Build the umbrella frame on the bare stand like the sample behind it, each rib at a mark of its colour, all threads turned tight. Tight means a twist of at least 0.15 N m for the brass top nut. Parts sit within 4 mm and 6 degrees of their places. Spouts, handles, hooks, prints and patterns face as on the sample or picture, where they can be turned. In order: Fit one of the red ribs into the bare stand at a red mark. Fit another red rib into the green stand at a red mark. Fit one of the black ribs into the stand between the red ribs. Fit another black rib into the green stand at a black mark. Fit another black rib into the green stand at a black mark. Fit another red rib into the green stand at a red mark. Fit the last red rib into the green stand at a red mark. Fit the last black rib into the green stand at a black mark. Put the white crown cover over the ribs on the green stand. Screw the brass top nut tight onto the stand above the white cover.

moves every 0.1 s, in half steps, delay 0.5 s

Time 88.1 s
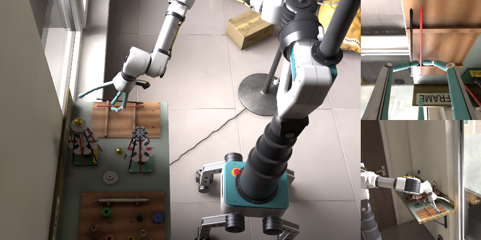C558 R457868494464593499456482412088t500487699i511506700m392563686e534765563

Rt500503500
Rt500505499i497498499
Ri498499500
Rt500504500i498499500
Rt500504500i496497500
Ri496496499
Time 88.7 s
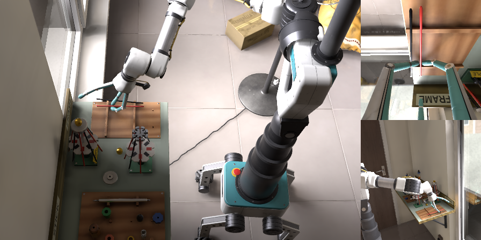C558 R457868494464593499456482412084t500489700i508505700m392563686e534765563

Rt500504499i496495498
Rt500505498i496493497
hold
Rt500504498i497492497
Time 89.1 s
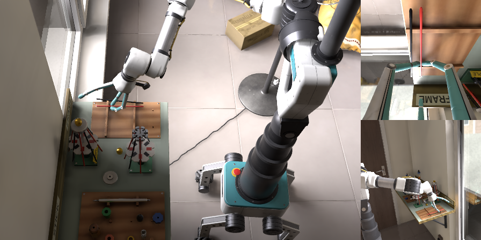C558 R457868494464593499456482412081t500492700i507505700m392563686e534765563

hold
hold
R502492499
R502480499
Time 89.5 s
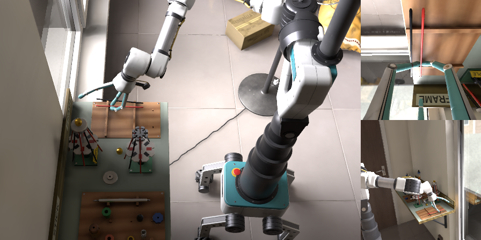C558 R457868494464593499456482412080t500493700i506505700m392563686e534765563

R502452499
R502424496e503456512
R510394489e505442516
R521376477e501432509
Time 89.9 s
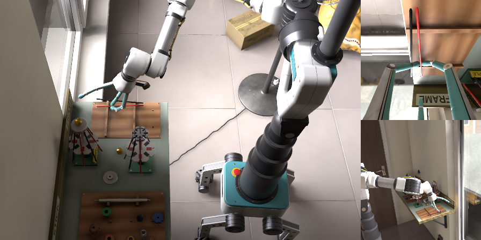C558 R457868494464593499456482412081t500492700i507503700m392563686e534765563

R542366453501502497500e498430501
R562362429e493426488
R578360410501504497500
R586362400501504497500
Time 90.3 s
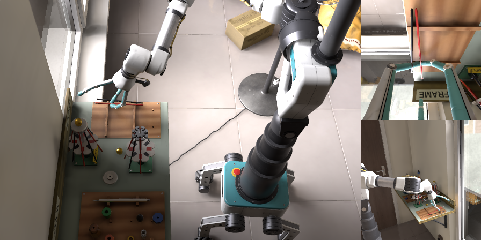C558 R457860494464593498456481412081t500492700i507503700m392563686e534759565

R592370397502504496500
R592380394501504494500e476426442
R593404396e475434433
R593432396500504496500e474444424
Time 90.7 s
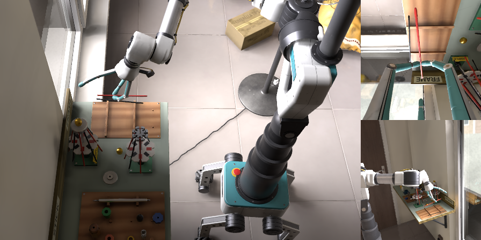C558 R464837486464593498456481412081t500492700i507503700m392563686e533746563

R593460396500504496500e471466419
R592482394500504496500e469480411
R592496397e470490406
R585500401501504497500e473492406
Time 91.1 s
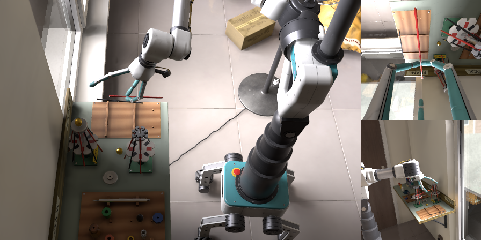C558 R479816468466594500453482413081t500492700i507503700m392563686e529734553

R572514418e479500419
R556526438501502497500
R534534463
R517530482499500498500
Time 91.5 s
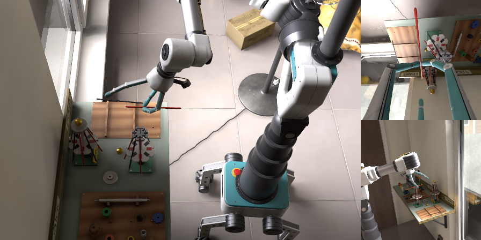C558 R495809450468595501451484415081t500492700i507503700m392563686e524729538

hold
R503508498
hold
hold
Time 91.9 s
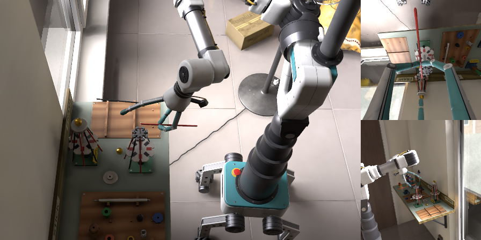C558 R506812437469595502449485415081t500492700i507503700m392563686e520729525

hold
R499506498
R498512497500502500500
R498516497
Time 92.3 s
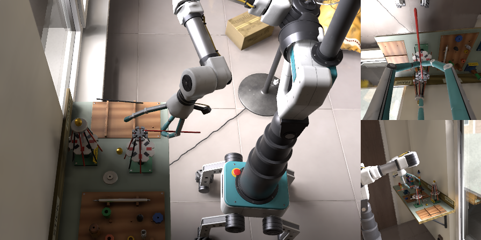C558 R507815436469595501449485415081t500492700i507503700m392563686e520731525

R501516497
R502516499
R501518497
R498522497
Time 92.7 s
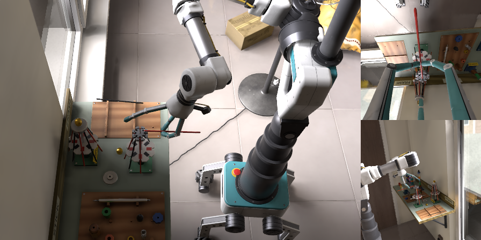C558 R507816436469595501449484415081t500492700i507503700m392563686e519732525

R495528496
R492534498
R487538498
R485538498
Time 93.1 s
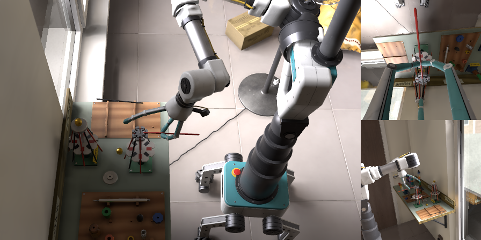C558 R507819436469595501448484416081t500492700i507503700m392563686e519734524

R482536497
R477534497
R475530497e498516501
R475522497
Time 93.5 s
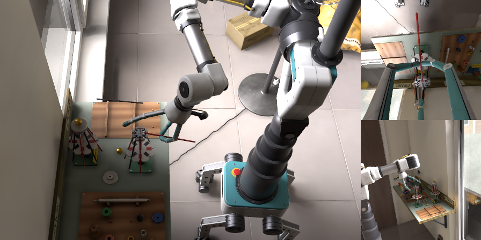C558 R505824436469595501448485416081t500492700i507503700m392563686e518737524

R481516495
hold
hold
hold
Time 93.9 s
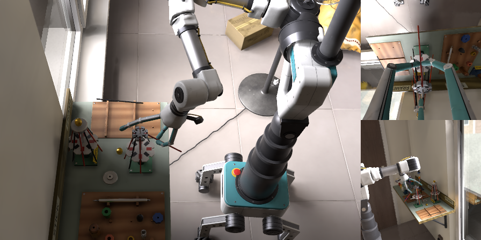C558 R502831436469595501448485416081t500492700i508503700m392563686e518741523

R502500499
hold
hold
Rt500498499i503502499
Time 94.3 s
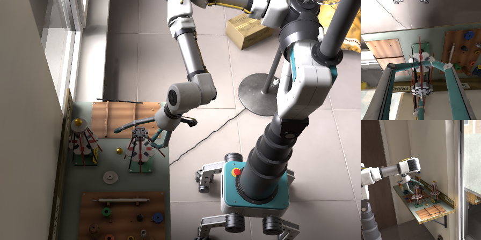C558 R498833435469595501448484416081t500493700i507504700m392563686e518742523

hold
Rt500498499
Rt500496500i504502501
Rt500495501i502501501
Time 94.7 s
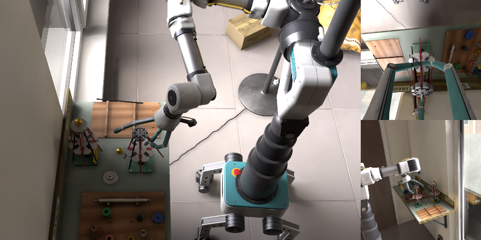C558 R498833435469595501448484416081t500493700i507504700m392563686e518742523

hold
Rt500499501
Ri499500500
hold
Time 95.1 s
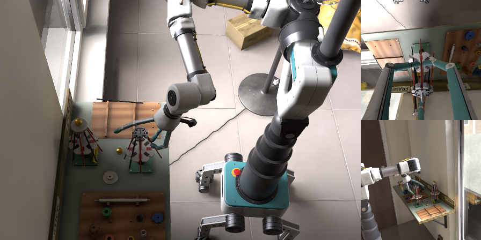C558 R498834436469595501448484416085t500490698i511506699m392563686e518742523

hold
R506492499
R512480500
R519452505
R521426515
R501406539501500502500
R473402563
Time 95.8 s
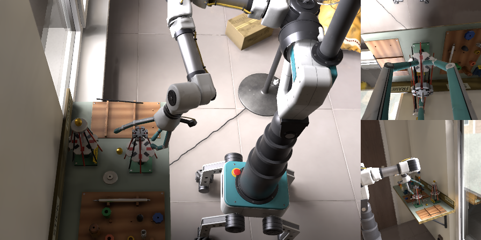C558 R498834436469595501448484416088t500487700i511507699m392563686e518742523

R445426590501502502500e533460595
R427462606501502502500e536480605
R417514617
R412556620500500504500
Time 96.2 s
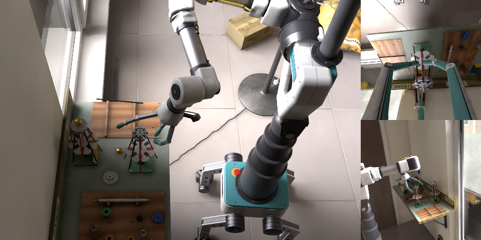C558 R501823438469595501448484416088t500487700i511507699m392563686e519736527

R413594619500500504500
R413612619
R413622619500502504500e532574572
R413624619e531568558
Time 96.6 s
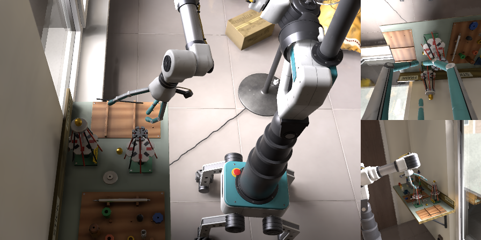C558 R489815455468595501448484416088t500487700i511507699m392563686e525732544

R414626616500500504500e527566547
R420624610501500506500e526568538
R434616592e517564525
R451596570e513554513
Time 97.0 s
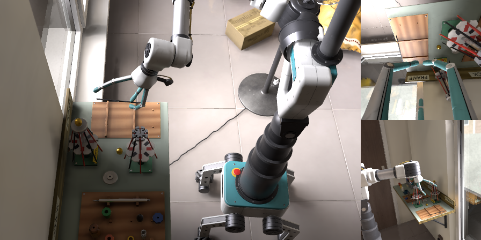C558 R474833476467594501448483416088t500487700i511507699m392563686e530744558

R472568538e504536502
R487540517e503524501
R498518504
hold
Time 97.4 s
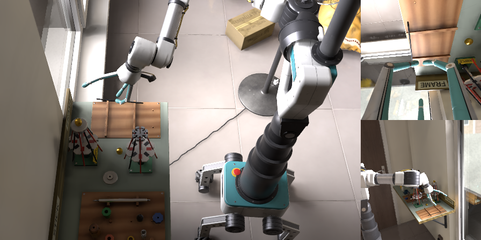C558 R460854495465594502448482417088t500487700i511507699m392563686e534755565

hold
hold
R501506494
R501514494
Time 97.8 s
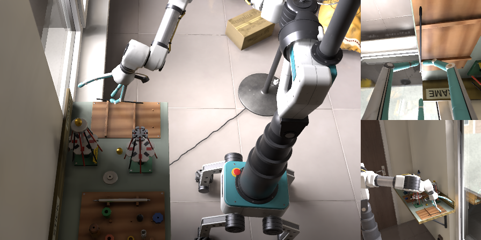C558 R456864501464593502448482416088t500487700i511507699m392563686e535760565

R501520494500502500500
R502518496
R502510496
hold
hold
